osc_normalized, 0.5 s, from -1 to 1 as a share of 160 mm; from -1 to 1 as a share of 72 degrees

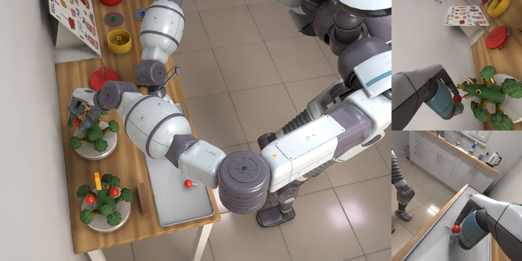R 570 -80 25, -10 -2 -99, -17 98 0, 10, tips 21 35 153, 24 76 154, 9 54 82. L 897 -86 181, 49 18 -85, -45 89 -6, 11, tips 22 -35 153, 24 -77 154, 9 -56 78. Base. Camera 788 673 1279, -20 -49 -85, -96 26 8

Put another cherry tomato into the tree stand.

[0.008, 0.000, 0.014, 0.001, -0.003, -0.010, 1.00, 0.000, 0.000, 0.000, 0.000, 0.000, 0.000, 0.001, 0.007, -0.013, -0.013, -0.008, -0.025, 0.000, 0.000, 0.000, 0.78, -0.007, 0.062, 0.014, -0.007, -0.045, 0.011, 0.000, 0.000, 0.000, 0.000, 0.000, 0.000]
